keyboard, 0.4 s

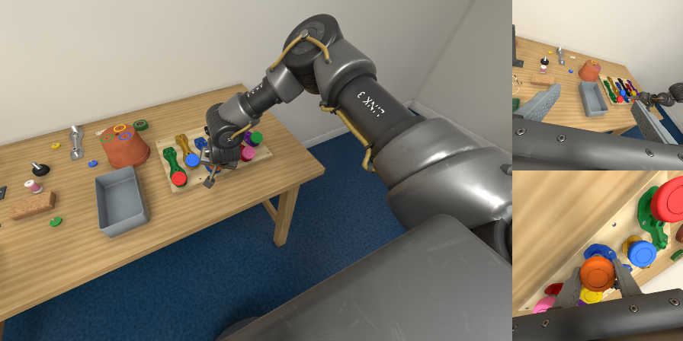R -139 563 512, -27 82 50, -95 -30 -3, 47. L -530 275 69, 3 31 95, 97 -25 5, 110. Base. Camera 625, 0 76 65, 100 0 0

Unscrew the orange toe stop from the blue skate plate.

R> d4 r15 s10 k1 j1 x11 L> d4 f9 w22 x40
